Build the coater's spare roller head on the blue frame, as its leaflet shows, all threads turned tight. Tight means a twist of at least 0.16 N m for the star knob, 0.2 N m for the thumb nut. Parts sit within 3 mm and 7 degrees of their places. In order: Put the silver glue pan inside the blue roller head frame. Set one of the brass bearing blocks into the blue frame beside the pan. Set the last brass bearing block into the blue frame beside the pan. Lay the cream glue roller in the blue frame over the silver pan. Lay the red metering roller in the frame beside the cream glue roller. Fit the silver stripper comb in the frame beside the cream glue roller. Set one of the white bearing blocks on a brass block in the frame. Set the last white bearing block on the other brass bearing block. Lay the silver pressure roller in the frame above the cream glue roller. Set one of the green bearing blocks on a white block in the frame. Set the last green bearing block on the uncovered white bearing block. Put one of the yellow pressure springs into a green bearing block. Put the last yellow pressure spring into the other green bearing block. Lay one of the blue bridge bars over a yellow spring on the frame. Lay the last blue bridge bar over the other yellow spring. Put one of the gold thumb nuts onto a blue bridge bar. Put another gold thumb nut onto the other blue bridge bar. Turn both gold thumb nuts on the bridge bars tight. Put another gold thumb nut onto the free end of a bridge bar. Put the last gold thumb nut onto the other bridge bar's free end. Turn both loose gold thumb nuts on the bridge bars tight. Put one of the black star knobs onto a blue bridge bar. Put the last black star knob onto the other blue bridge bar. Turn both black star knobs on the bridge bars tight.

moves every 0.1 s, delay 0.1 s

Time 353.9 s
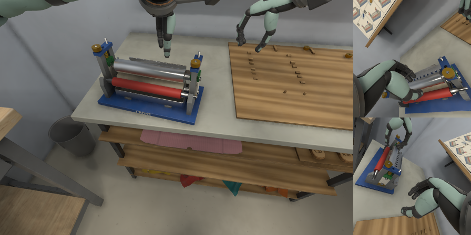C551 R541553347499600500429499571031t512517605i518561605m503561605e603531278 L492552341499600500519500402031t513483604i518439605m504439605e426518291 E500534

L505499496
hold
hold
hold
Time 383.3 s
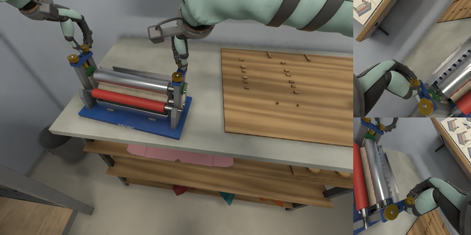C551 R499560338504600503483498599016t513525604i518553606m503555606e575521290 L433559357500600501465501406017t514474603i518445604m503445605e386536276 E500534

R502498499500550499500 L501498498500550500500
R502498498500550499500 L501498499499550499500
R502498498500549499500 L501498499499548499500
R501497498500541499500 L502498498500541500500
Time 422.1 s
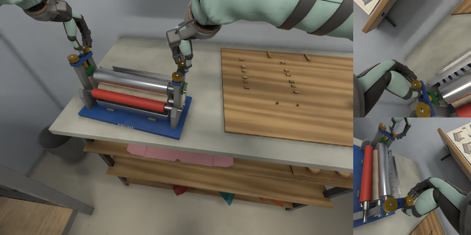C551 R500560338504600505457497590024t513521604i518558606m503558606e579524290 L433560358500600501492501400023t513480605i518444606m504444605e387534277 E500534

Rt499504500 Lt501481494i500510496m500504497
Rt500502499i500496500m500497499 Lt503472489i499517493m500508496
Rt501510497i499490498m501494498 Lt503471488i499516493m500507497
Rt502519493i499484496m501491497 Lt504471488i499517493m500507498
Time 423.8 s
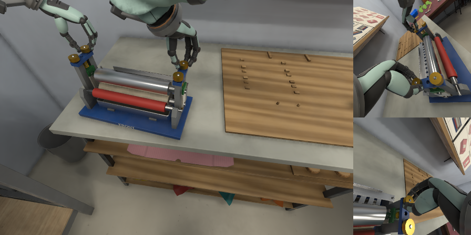C551 R500560339506600497576497565015t515527604i518556605m503554605e544505285 L433560359502600499402501482015t520475604i517445605m503449603e403540289 E500534

R503498498 L503498498500503501500t491480492i500517493m501503499
Lt491476490i500520492m501505498
Lt491475489
Rt499513496i499491498m501496499 Lt495487496i499510497m500502499
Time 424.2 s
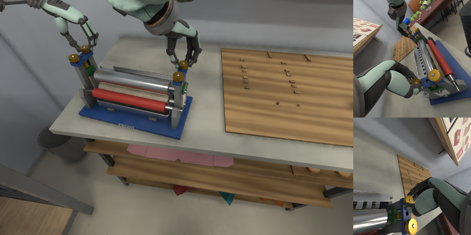C551 R500560339505600497582497557016t515527603i518555605m503554605e540505284 L433560358501600499400501492015t520475604i518447605m504449603e407539291 E500534

Rt500501500i500499500m500500501 Lt501500500i499499500m499500500
Rt500499500i500501500m500501500 Lt500501500i499498500m499498500
Rt500499500i500501500m500502500 Lt499502500i500498500
Rt499499499i500502499m500502499 Li500498500m500497500
Rt499499500i500503500m500503500 Lt498502500i500497500m500496500
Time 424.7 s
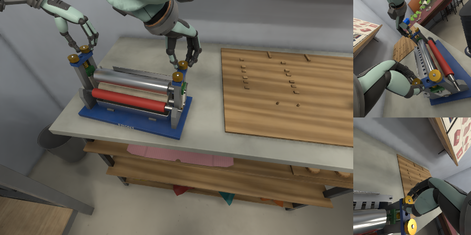C551 R500560339506600497582497557020t516523604i518557605m503555605e540505284 L433560358501600499400501492019t522477604i517445605m503447603e407539291 E500534

Rt499497500i500504500m500504500 Lt498503500i500496500
Rt499498499i500502500
Rt499498499i500499500 Lt498502499
Rt499498500i500499500 Lt499501499
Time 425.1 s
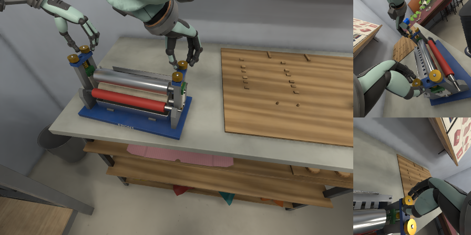C551 R500560338506600497582497557026t515521604i518560605m503559605e540505284 L433560358501600499400501492026t520480604i517441605m503444603e407539291 E500534

Rt499498501
Rt499498501i500501500m500501500 Lt501499500
Lt498500501m500498501
Lt496501501m500497501
Lt494501501i500499500m500497502
Lm500497501
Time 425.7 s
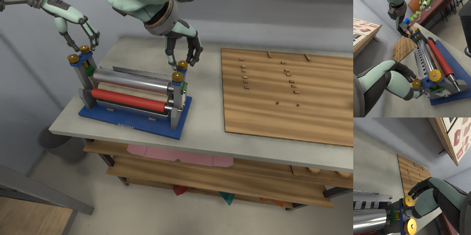C551 R500560338506600497582497557030t514518604i518560605m503561605e540505284 L433560358501600499400501492028t517482604i517440605m503441604e407539291 E500534

hold
Lt498500500
R502498498
hold
hold
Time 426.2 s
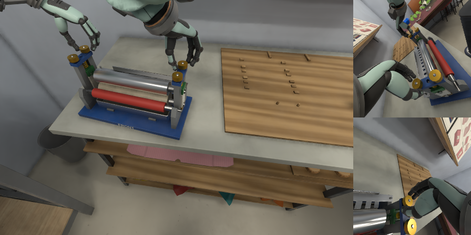C551 R500560338506600497582497557030t513518604i518560605m503561605e540504284 L433560358501600499400501492030t513482604i517439605m503439605e407539291 E500534

R501499499
R501499499500498500500 L501498498500499500500
R501498498500490500500 L501498498500491500500
R501497498500480500500 L501497498500479500500
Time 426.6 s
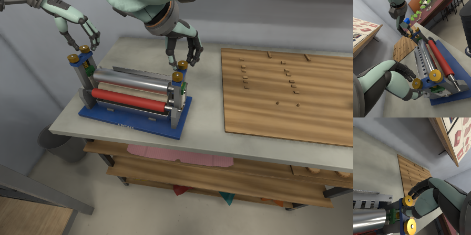C551 R500560338506600497580497560030t513518604i518560605m503561605e541505284 L433560359501600499401501489030t513482604i517439605m503439605e407539291 E500534

R501496498500466500500 L500496498500465500500
R501496498500454501500 L500496498500454500500
R501496498500449501500 L501496498501449500500
R502498498500448500500e553536512 L502497498501448500500
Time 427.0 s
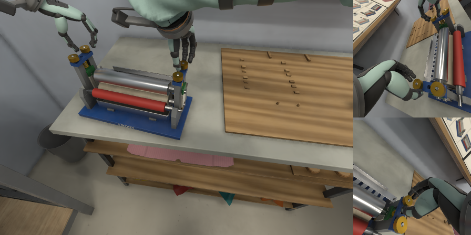C551 R500559338506600501535497594030t513518604i518560605m503561605e556507287 L433559359500600499423500437030t513482604i517439605m503439605e393541283 E500534

R502500498500448500500 L502499498500449500500
R502501498500450501500 L501501499500450499500
R502501498500458501500 L500501499501458499500
R502501499500469501500 L500500499501469500500
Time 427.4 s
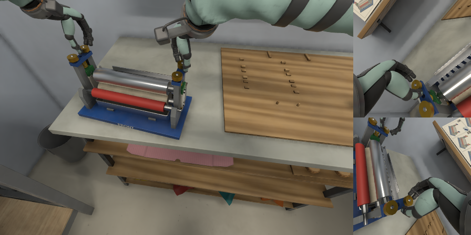C551 R500559337504600505461497592030t513518604i518560605m503561605e577522290 L433559358500600500488500401030t513482604i517439605m503439605e387535277 E500534

R500500499499483500500i499500501 L500499499500483500500
R500499499 L500498498500494500500
Rt499499500
hold
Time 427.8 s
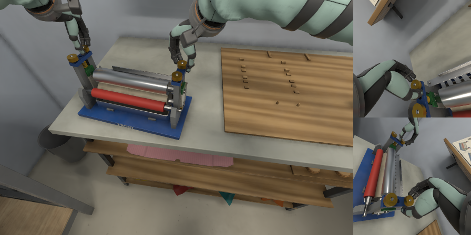C551 R500560338503600505442498581030t513518604i518561606m503561605e581528290 L433560358500600501510501400030t513482604i517439605m503439605e388532277 E500534

Rt499502501i500496500m501497500 L501498499t500497500i500502500m500502500
Rt500504501i500493500m501495500 Lt500495500i500504500m500504500
Rt500504500m500495500 Lm500504500
Rt500506500i500498499m500499500 Lt500501500i500504500m500504500
R501499498t500503499i500495498m500499499 Lt500501500i500504500m500504500
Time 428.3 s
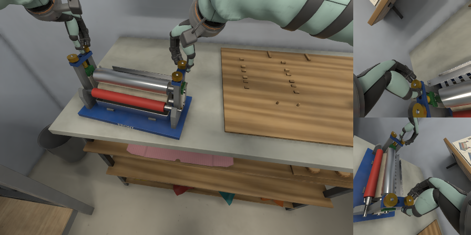C551 R500560338503600505442498581025t513521605i518558606m504558606e581528290 L433560358500600501510501400025t513480605i517442605m503442605e389532277 E500534

Rt501511497i500489497m500496498 Li500504500m500504500
Rt502520493i499482495m500492497 Lt500495499i500501500m501500500
Rt503526489i499478492m500489496 Lt501485496i500506498m500502499
Lt502475492i500512496m500505498
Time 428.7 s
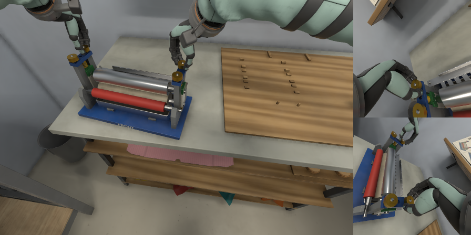C551 R500560337503600505442498581017t513527603i518555605m503557605e582528290 L433560358500600501510501400022t513481605i517446605m503446605e389532277 E500534

Ri499479492m501490497 Lt503470488i500516493m500508496
hold
Lt503471488i499516493m501507497
R502498498500504500500 L501498500500504500500i498516494
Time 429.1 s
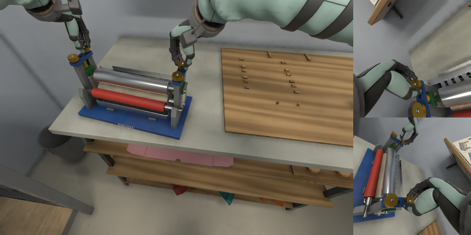C551 R500560338503600505442498581015t513528603i518554605m504557605e582528290 L433560358500600501510501400016t513477604i519448604m503448603e389532277 E500534

R501499499500522500500t502522491i498481493 L502498500500523500500t503471488
R501499499500542500500t502520492i498482493 L502498500500542500500t504471488m500506498
R501499500500551500500t502519492m500491496 L501498500500550500500t503472489i499516494m500505498
R502499500500552500500t503517493i499483494m500491497 L502498500500552500500t499474490m500504499
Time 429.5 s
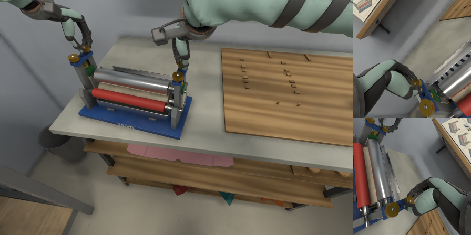C551 R500560338505600503480498598016t512528603i517555606m504557605e577522290 L433560358500600500468500405015t517476604i517446605m504450603e387535276 E500534

R504498500500553499500t504517494i500484495 L504498500500553499500t495478492i500514495m500501500
R505498499501551499500t506518493i499484494 L504498499500551499500t491481493i500513495
R505498499501543499500t507520493 L504498498501543500500t488483494i500512496m501498501
R505498498501533500500 L505498498501533500500t485487495i500511496m501496501
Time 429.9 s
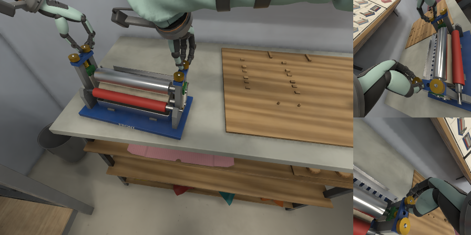C551 R500560338506600499553498585015t508527603i519553605m503557605e557508287 L433560358501600499412501453012t524473603i517445605m503452603e394541282 E500534

R506497497501519500500t510518493i498486495 L506497498500519500500t484488496i501511497
Li501513496
Rt513518494i498488496m500493497 L505497496t492485495i500514496m500501500
Rt512518494m500495498 Lt496480493i500514495m500503499
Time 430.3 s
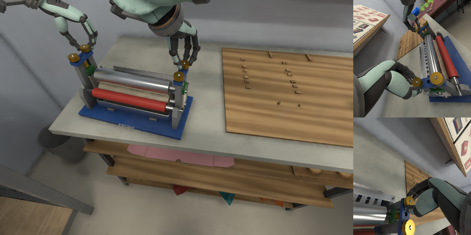C551 R501560338505600498570497571016t509526604i520554605m504554605e547505285 L433560358501600499403501474017t512477604i518446605m504449604e401540287 E500534

Rt507513496i498489496m500498499 Lt498484495i500510497
Rt501505499i499496499m500500501 Lt500494499i500503499m500500499
Rt498500500i500499500m500501501 Lt501500500i500499500m500498500
Rt498499500i500501500m500502500 Lt501501500i500498500m500497501
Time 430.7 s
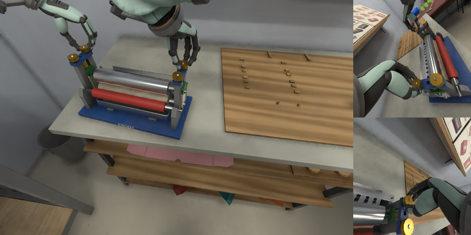C551 R500560338506600498571497571017t511525604i520555606m503554605e547505285 L433560358501600499403501474017t512478605i518447605m504450603e400540287 E500534

Rt499499500i500501500m500502500 Lt500501500i500497500m500496501
Rt500498500i500502500m500503500 Lt500501499i500497500m500496500
Rt500494499i500506499m500506500 Lt500504499i500495500m500494500
Rt502494500i499506499m500504500 Lm500494501
